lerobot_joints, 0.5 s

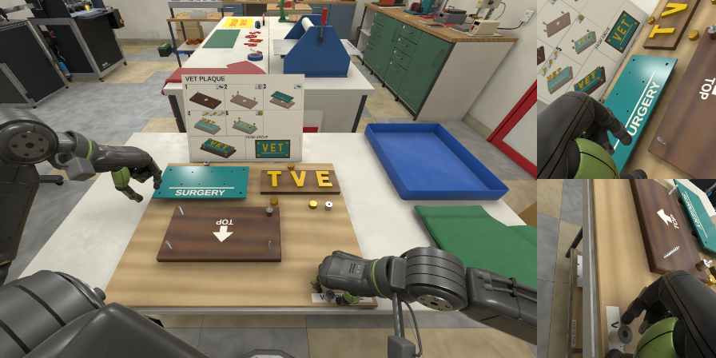R joints 69 43 -89 131 66 -53 6, 296 -20 29, 1 0 -100, 11 99 0, 17, tips 15 25 124, 15 69 126, 7 44 74, -10 41 66, -22 39 59. L joints -21 54 59 131 81 -99 2, 294 424 164, -1 -1 -100, -98 19 0, 17, tips 15 -25 125, 15 -69 125, 6 -44 74, -10 -40 66, -21 -39 60. Torso joints 410. Base. Camera 96 35 533, 65 29 -70, 40 -92 0
{"right_j1.pos": 68.8, "right_j2.pos": 42.6, "right_j3.pos": -88.8, "right_j4.pos": 131.3, "right_j5.pos": 65.6, "right_j6.pos": -53.4, "right_j7.pos": 5.8, "right_grip.pos": 18, "right_thumb_x.pos": 14.6, "right_thumb_y.pos": 24.5, "right_thumb_z.pos": 124.5, "right_index_x.pos": 14.7, "right_index_y.pos": 69.5, "right_index_z.pos": 125.6, "right_middle_x.pos": 6.5, "right_middle_y.pos": 43.9, "right_middle_z.pos": 73.9, "right_ring_x.pos": -9.8, "right_ring_y.pos": 40.6, "right_ring_z.pos": 65.7, "right_little_x.pos": -21.6, "right_little_y.pos": 38.7, "right_little_z.pos": 59.3, "left_j1.pos": -20.9, "left_j2.pos": 54.0, "left_j3.pos": 59.1, "left_j4.pos": 131.5, "left_j5.pos": 80.5, "left_j6.pos": -98.7, "left_j7.pos": 1.9, "left_grip.pos": 17, "left_thumb_x.pos": 15.2, "left_thumb_y.pos": -24.8, "left_thumb_z.pos": 124.6, "left_index_x.pos": 15.3, "left_index_y.pos": -69.2, "left_index_z.pos": 125.3, "left_middle_x.pos": 6.2, "left_middle_y.pos": -43.7, "left_middle_z.pos": 74.3, "left_ring_x.pos": -9.9, "left_ring_y.pos": -40.1, "left_ring_z.pos": 66.0, "left_little_x.pos": -21.5, "left_little_y.pos": -39.2, "left_little_z.pos": 59.5, "t1.pos": 410.3, "forward.pos": 0.0, "left.pos": 0.0, "turn_left.pos": 0.0}

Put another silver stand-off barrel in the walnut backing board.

{"right_j1.pos": 68.9, "right_j2.pos": 42.9, "right_j3.pos": -88.7, "right_j4.pos": 131.4, "right_j5.pos": 65.9, "right_j6.pos": -53.5, "right_j7.pos": 5.7, "right_grip.pos": 0, "right_thumb_x.pos": 15.0, "right_thumb_y.pos": 34.1, "right_thumb_z.pos": 124.5, "right_index_x.pos": 15.9, "right_index_y.pos": 58.2, "right_index_z.pos": 125.8, "right_middle_x.pos": 6.5, "right_middle_y.pos": 43.9, "right_middle_z.pos": 74.0, "right_ring_x.pos": -9.9, "right_ring_y.pos": 40.7, "right_ring_z.pos": 65.5, "right_little_x.pos": -21.1, "right_little_y.pos": 39.2, "right_little_z.pos": 59.1, "left_j1.pos": -20.9, "left_j2.pos": 54.0, "left_j3.pos": 59.1, "left_j4.pos": 131.5, "left_j5.pos": 80.5, "left_j6.pos": -98.7, "left_j7.pos": 1.9, "left_grip.pos": 17, "left_thumb_x.pos": 15.3, "left_thumb_y.pos": -24.4, "left_thumb_z.pos": 124.8, "left_index_x.pos": 15.3, "left_index_y.pos": -69.4, "left_index_z.pos": 125.0, "left_middle_x.pos": 6.1, "left_middle_y.pos": -43.7, "left_middle_z.pos": 74.7, "left_ring_x.pos": -10.0, "left_ring_y.pos": -40.5, "left_ring_z.pos": 66.5, "left_little_x.pos": -21.2, "left_little_y.pos": -39.2, "left_little_z.pos": 59.9, "t1.pos": 410.3, "forward.pos": 0.0, "left.pos": 0.0, "turn_left.pos": 0.0}
